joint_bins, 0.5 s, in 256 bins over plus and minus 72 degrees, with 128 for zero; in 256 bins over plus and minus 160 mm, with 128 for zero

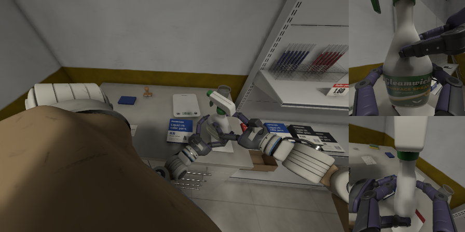R joints 46 1 -46 87 -53 -13 117, 383 172 232, 7 95 -30, 95 2 30, 36, tips 0 -28 146, 0 25 146. L joints -22 5 -36 113 34 18 81, 393 178 185, 97 3 25, 3 -100 0, 94, tips 0 57 146, 0 -53 147. Torso joints 589. Camera 66 61 585, 42 51 -76, 77 -64 0

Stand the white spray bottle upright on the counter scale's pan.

127 132 131 134 125 129 131 158 128 94 132 128 170 136 128 128 128 128 128 128 128 160 128 128 128 128 128 128 128
